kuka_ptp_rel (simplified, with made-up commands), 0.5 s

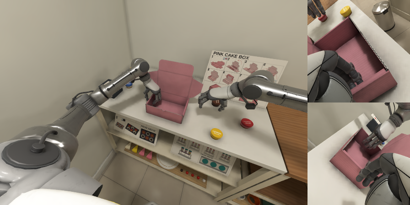R joints 80 52 -78 105 94 -43 -27, 656 -52 981, 21 0 -98, -1 100 0, 77, tips 11 4 134, 25 98 135, 6 97 135, -11 98 132. L joints 42 46 -25 93 82 -93 -49, 646 291 909, -1 16 -99, -5 99 16, 31, tips 15 -27 134, 25 -74 135, 6 -74 135, -11 -75 132. Torso joints 731. Base. Head 25 43. Camera 132 35 1434, 66 30 -69, 42 -91 0

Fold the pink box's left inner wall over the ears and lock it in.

R: PTP_REL {A1 -0.01, A2 -0.02, A3 0.02, A4 -0.08, A5 0.08, A6 -0.02, A7 -0.09}
R: GRIP(77.4)
L: PTP_REL {A1 -1.12, A2 2.71, A3 7.12, A4 -0.49, A5 7.21, A6 0.45, A7 0.49}
L: GRIP(31.3)
